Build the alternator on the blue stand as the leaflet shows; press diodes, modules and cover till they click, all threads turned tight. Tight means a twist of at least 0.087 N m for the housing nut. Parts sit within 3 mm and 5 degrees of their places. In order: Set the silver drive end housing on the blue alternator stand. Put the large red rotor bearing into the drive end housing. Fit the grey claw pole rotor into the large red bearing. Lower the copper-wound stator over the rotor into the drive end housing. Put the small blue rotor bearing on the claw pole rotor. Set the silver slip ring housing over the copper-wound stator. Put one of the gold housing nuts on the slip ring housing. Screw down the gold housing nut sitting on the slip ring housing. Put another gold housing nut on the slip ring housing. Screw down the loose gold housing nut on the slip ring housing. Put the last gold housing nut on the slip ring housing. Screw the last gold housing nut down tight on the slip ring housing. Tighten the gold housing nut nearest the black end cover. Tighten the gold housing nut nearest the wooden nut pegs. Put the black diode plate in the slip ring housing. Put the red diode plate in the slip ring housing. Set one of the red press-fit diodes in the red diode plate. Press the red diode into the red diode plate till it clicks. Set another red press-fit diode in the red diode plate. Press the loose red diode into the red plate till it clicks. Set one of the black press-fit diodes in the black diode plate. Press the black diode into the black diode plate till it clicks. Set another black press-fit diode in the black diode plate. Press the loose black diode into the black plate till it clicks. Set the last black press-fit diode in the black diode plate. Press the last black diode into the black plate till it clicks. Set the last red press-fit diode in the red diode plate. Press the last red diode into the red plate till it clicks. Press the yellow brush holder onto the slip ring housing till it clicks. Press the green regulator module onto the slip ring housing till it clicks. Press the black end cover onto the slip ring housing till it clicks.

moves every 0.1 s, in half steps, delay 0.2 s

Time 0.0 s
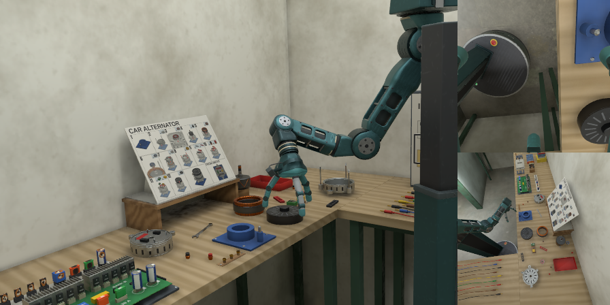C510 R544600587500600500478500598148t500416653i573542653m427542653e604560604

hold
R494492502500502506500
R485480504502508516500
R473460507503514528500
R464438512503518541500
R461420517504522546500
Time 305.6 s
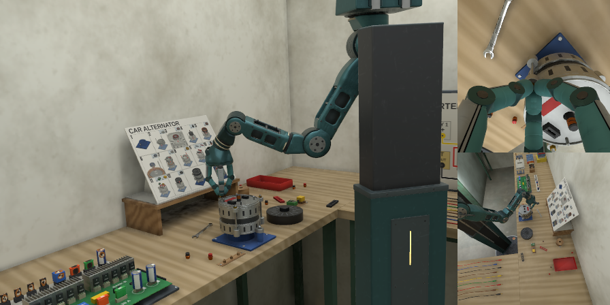C510 R489596620500600500593500462003t500490652i509505652m492504652e568558613

hold
hold
hold
R502502501
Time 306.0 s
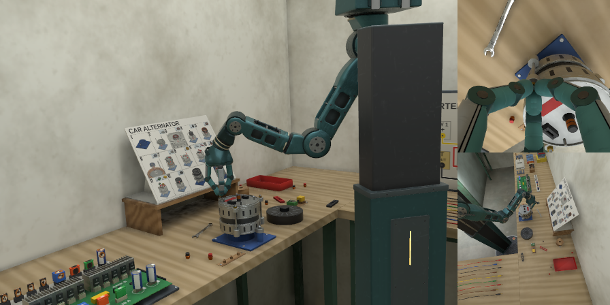C510 R489596620500600500593500462003t500490652i509505652m492505652e568558613

R501502498
R501500498
hold
hold
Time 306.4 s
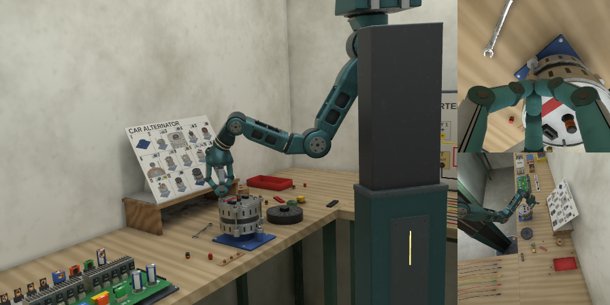C510 R489596620500600500592500462004t500490652i509505652m491505652e568558613

R501512502
R500522500500508500500
R502520499499548498500
R502520501499592496500
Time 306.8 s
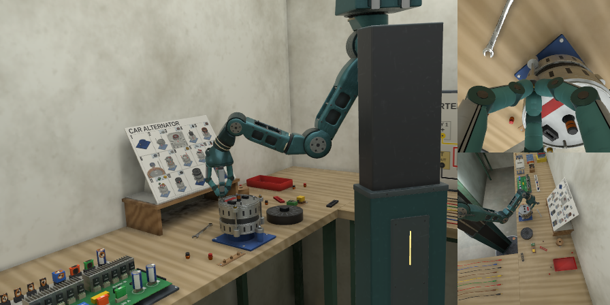C510 R489597620499600500592501460003t500490652i509505652m492505651e569558613

R501520502501612496500t500502499i497498499m501499500
R499518502501618498500t500506497i493496496m505497497
R501514502501618498500
R502508501501602498500i495497498m508495496
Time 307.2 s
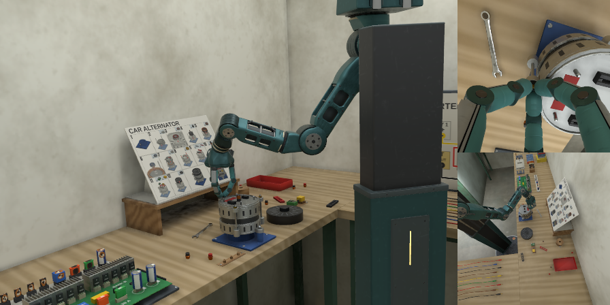C510 R489598620499600499539500408005t500489652i508505652m490506652e560553609

R502498501501522498500t500505498
R502488501501436498500
R502490501499392498500i494497497
R503494503500382500500t500503499i495497497m505497498
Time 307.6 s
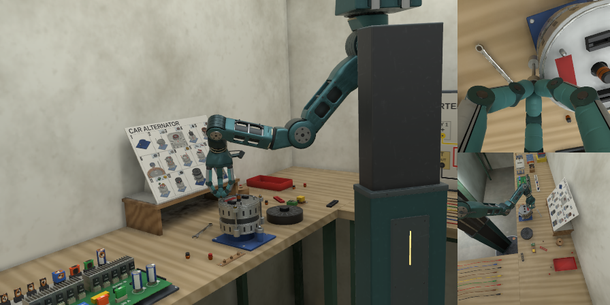C510 R489596620500600499522499402000t500492651i507504652m493504651e557551608

R503498503501382502500t500498502i502501501m498501502
R501502502501392502500
R498512501501432502500t500498501
R498522501501484502500
